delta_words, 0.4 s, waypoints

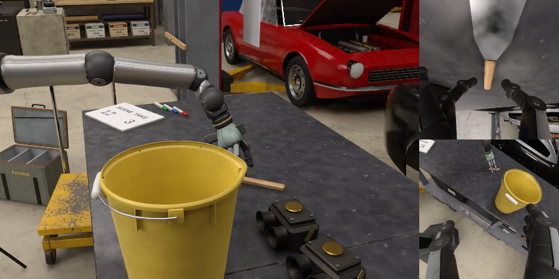R -486 224 698, 63 65 42, 73 -32 -60, 126, tips 0 -75 145, 23 74 147, 0 74 147, -23 74 147. L 109 584 1151, 46 87 -20, 41 0 91, 43, tips 0 32 145, 23 -103 129, 0 -29 147, -23 -103 129. Camera 639, 0 39 92, 100 1 0

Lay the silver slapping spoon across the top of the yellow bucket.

R away 1 L left 2 down 14 away 3 tipaway 0 open 1t500498500i500499500m500501500r500499500
